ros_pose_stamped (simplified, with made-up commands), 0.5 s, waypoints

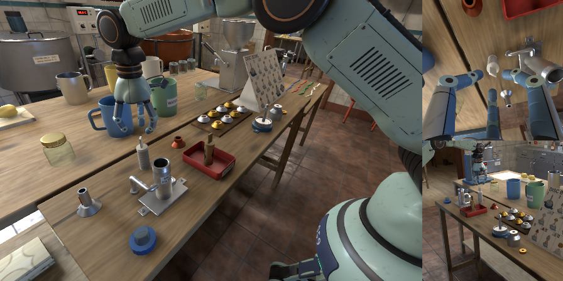R 626 -53 156, -1 0 -100, -45 90 0, 40, tips 0 -28 146, 24 14 146, -24 14 147. Base. Camera 287 354 457, 23 -79 -56, -95 -32 6
pose: {position: {x: 0.6258, y: -0.0525, z: 0.1559}, orientation: {x: 0.229, y: -0.973, z: -0.001, w: 0.006}}
gripper: {position: 0.0398}
thumb: {thumb_x: 0.0000, thumb_y: -0.0278, thumb_z: 0.1464}
index: {index_x: 0.0244, index_y: 0.0138, index_z: 0.1462}
middle: {middle_x: -0.0244, middle_y: 0.0137, middle_z: 0.1467}
base: {forward: 0.0000, left: 0.0000, turn_left: 0.000}

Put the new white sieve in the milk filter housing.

pose: {position: {x: 0.6338, y: -0.0503, z: 0.1153}, orientation: {x: 0.308, y: -0.951, z: -0.005, w: 0.004}}
gripper: {position: 0.0399}
thumb: {thumb_x: 0.0000, thumb_y: -0.0283, thumb_z: 0.1464}
index: {index_x: 0.0246, index_y: 0.0137, index_z: 0.1462}
middle: {middle_x: -0.0247, middle_y: 0.0136, middle_z: 0.1460}
